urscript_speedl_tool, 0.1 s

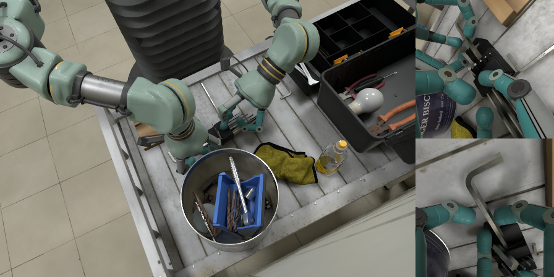R -104 637 266, 5 100 4, 40 -5 91, 23, tips 0 -20 133, 17 10 133, -17 9 132. L -29 607 325, -66 62 -43, -27 34 90, 9, tips 0 0 146, 16 -10 108, -16 -10 108. Base. Camera 643, -11 90 43, 99 12 0

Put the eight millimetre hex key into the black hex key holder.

speedl(in_tool([0.015, -0.013, -0.041, 0.00, 0.00, 0.00]), a=5) # right
rq_move(214) # right
set_thumb([0.000, 0.000, 0.000]) # right
set_index([0.000, 0.000, 0.000]) # right
set_middle([0.000, 0.000, 0.000]) # right
speedl(in_tool([0.000, 0.000, 0.000, 0.00, 0.00, 0.00]), a=5) # left
rq_move(211) # left
set_thumb([0.000, 0.000, 0.000]) # left
set_index([0.000, 0.000, 0.000]) # left
set_middle([0.000, 0.000, 0.000]) # left
set_base([0.000, 0.000, 0.00])
